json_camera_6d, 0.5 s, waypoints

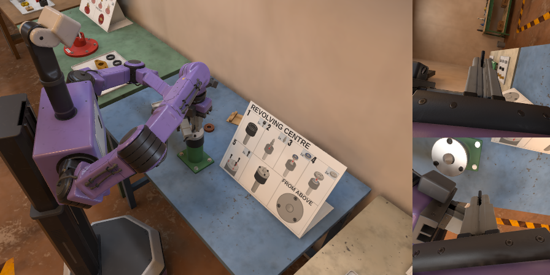R -32 -39 1184, 1 70 71, 86 35 -36, 4. L -62 -9 1157, 26 68 -68, 1 71 71, 5. Base. Camera 1883, -1 -70 -71
{"right": {"position": [-0.032, -0.039, 1.184], "rotation": [0.505, -0.619, 0.602, 0.863, 0.350, -0.364], "gripper": 0.004}, "left": {"position": [-0.062, -0.009, 1.157], "rotation": [-0.964, 0.193, -0.181, 0.009, 0.706, 0.708], "gripper": 0.005}, "base": [0.000, 0.000, 0.000]}

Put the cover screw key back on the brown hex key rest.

{"right": {"position": [-0.032, -0.049, 1.174], "rotation": [0.505, -0.617, 0.603, 0.863, 0.352, -0.363], "gripper": 0.022}, "left": {"position": [-0.062, -0.009, 1.157], "rotation": [-0.964, 0.195, -0.180, 0.011, 0.706, 0.708], "gripper": 0.000}, "base": [0.000, 0.000, 0.000]}
